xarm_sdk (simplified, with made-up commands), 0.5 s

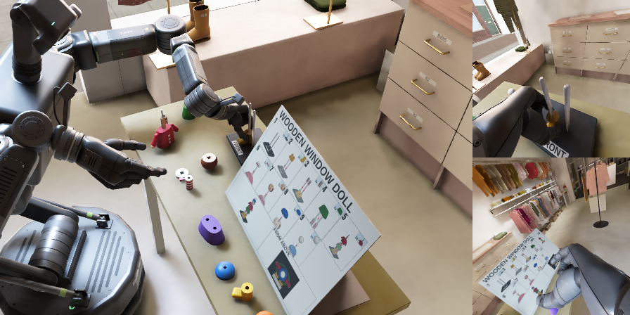R 454 -281 322, 67 55 -51, 62 -78 -3, 48, tips 15 2 125, 15 86 126, 6 43 75, -10 40 66, -21 39 60. L 648 127 44, 43 -16 -89, -35 -94 0, 15, tips 15 -26 124, 15 -66 126, 7 -45 63, -10 -43 56, -22 -41 51. Base. Camera 647 -947 982, -2 72 -70, 100 4 1
right.set_servo_cartesian([453.9, -281.3, 322.2, -177.1, -59.4, 35.9])
right.set_gripper_position(421)
right.move_thumb(15.3, 2.0, 124.6)
right.move_index(15.1, 85.8, 125.5)
right.move_middle(5.7, 43.3, 74.9)
right.move_ring(-9.8, 39.7, 65.8)
right.move_little(-21.3, 38.9, 59.5)
left.set_servo_cartesian([648.2, 127.4, 44.1, -179.9, -27.1, -20.5])
left.set_gripper_position(132)
left.move_thumb(15.1, -25.5, 124.2)
left.move_index(15.3, -66.2, 125.8)
left.move_middle(6.5, -44.7, 62.7)
left.move_ring(-10.0, -43.2, 55.9)
left.move_little(-21.7, -41.4, 51.0)
base.move(0.0, 0.0, 0.0)

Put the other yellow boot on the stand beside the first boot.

right.set_servo_cartesian([526.3, -338.3, 232.7, -179.0, -55.4, 47.8])
right.set_gripper_position(235)
right.move_thumb(15.8, 19.6, 123.7)
right.move_index(16.2, 65.4, 123.6)
right.move_middle(6.2, 43.3, 72.8)
right.move_ring(-9.8, 40.3, 64.8)
right.move_little(-21.2, 38.9, 58.4)
left.set_servo_cartesian([618.9, 143.3, 80.2, -180.0, -30.7, -24.2])
left.set_gripper_position(214)
left.move_thumb(15.0, -19.4, 124.2)
left.move_index(15.3, -74.6, 125.8)
left.move_middle(6.6, -42.9, 71.8)
left.move_ring(-10.0, -40.7, 63.4)
left.move_little(-20.8, -39.4, 57.3)
base.move(0.0, -0.2, 0.0)
